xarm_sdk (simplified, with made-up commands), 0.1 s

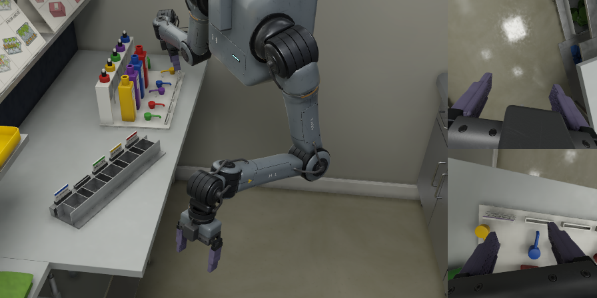R -42 -750 108, -11 6 -99, 20 98 4, 77. L 343 352 165, 16 7 -99, 42 -91 0, 94. Base. Camera 693 1194 1183, -36 -72 -60, -90 44 1
right.set_servo_cartesian([-42.2, -750.4, 107.9, 177.7, -6.9, 168.5])
right.set_gripper_position(696)
left.set_servo_cartesian([342.8, 351.7, 165.1, 180.0, -9.9, 25.0])
left.set_gripper_position(850)
base.move(0.0, 0.0, 0.0)

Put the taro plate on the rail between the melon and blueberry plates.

right.set_servo_cartesian([-66.5, -780.8, 98.8, 179.4, -9.3, 155.7])
left.set_servo_cartesian([342.8, 351.5, 165.1, 180.0, -9.9, 25.0])
